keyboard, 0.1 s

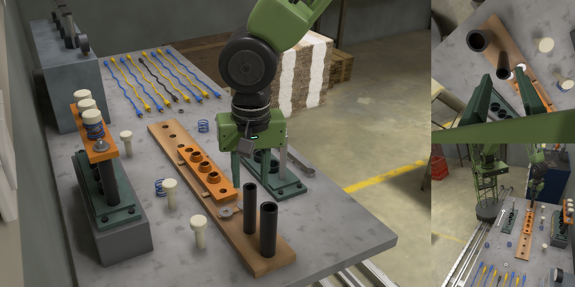R 45 462 594, 0 100 0, -100 0 -9, 40. Base. Camera 600, -2 53 85, 100 4 0

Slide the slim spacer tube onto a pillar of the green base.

> f1
